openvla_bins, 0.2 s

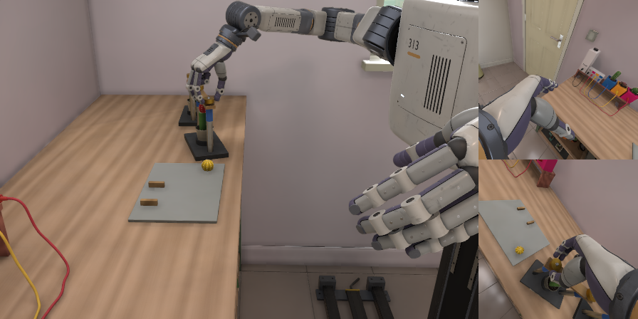R -79 -163 1178, 0 91 42, -91 17 -38, 29, tips 15 26 124, 23 70 125, 6 71 125, -10 40 65, -21 39 58. L 134 20 406, -66 38 65, 54 -36 76, 96, tips 15 12 123, 21 -106 124, 4 -106 125, -13 -107 122, -28 -104 102. Base. Camera 513, 0 -91 -42

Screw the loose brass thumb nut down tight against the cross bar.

128 128 129 128 110 119 94 128 127 128 128 130 129 128 128 129 128 128 128 128 128 128 128 128 128 128 128 128 255 128 128 128 128 128 128 128 128 128 128 128 128 128 128 128 128 128 128
